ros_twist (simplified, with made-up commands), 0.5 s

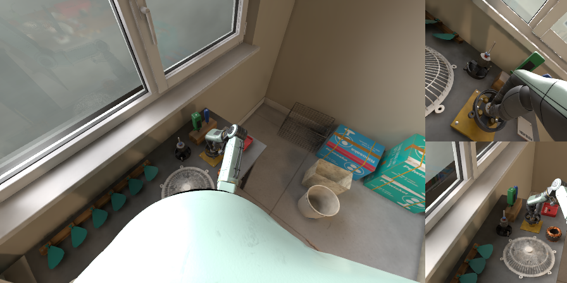R 626 -81 87, 1 1 -100, 75 66 2, 0, tips 19 47 150, 22 63 151, 7 52 89, -13 48 80. Base. Head -8 56. Camera 101 -9 935, 56 -7 -83, -13 -99 0

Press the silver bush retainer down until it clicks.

twist: {linear: {x: 0.003, y: 0.001, z: -0.018}, angular: {x: 0.00, y: 0.00, z: 0.00}}
gripper: {position: 0.000}
thumb: {thumb_x: 0.002, thumb_y: 0.003, thumb_z: -0.001}
index: {index_x: 0.003, index_y: -0.007, index_z: -0.002}
middle: {middle_x: 0.001, middle_y: 0.000, middle_z: -0.007}
ring: {ring_x: 0.000, ring_y: 0.000, ring_z: -0.008}
cmd_vel: {linear: {x: 0.000, y: 0.000}, angular: {z: 0.000}}
head: {pan: 0.00, tilt: 0.00}
